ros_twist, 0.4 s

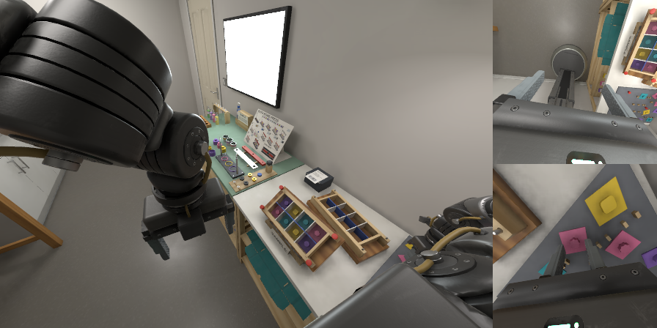R 129 -753 907, 0 0 -100, -44 -90 0, 38. L 316 -19 1285, 0 0 -100, 0 -100 0, 110. Base. Camera 129 -36 1586, 73 -32 -60, -40 -91 0

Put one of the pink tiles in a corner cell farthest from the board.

right_twist: {linear: {x: -0.002, y: 0.002, z: -0.040}, angular: {x: 0.00, y: 0.00, z: 0.00}}
right_gripper: {position: 0.038}
left_twist: {linear: {x: 0.000, y: 0.000, z: 0.000}, angular: {x: 0.00, y: 0.00, z: 0.00}}
left_gripper: {position: 0.110}
cmd_vel: {linear: {x: 0.000, y: 0.000}, angular: {z: 0.000}}
